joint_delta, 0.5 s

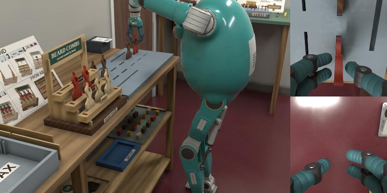R joints -3 60 -73 91 6 -31 -15, 19 -390 492, 2 -2 -100, 0 100 -2, 21, tips 0 -20 146, 12 18 146, -12 18 146. L joints 114 4 -104 46 -56 74 58, 489 -135 959, 1 0 -100, 100 -1 1, 17, tips 0 18 146, 12 -17 147, -12 -17 147. Torso joints 487. Base. Camera -377 1788 1586, 35 -83 -43, -92 -38 -1

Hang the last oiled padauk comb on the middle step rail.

R500500500500500500500501t500500500i500500500m500500500 L500500500500500500500483t500492500i500509500m500509500
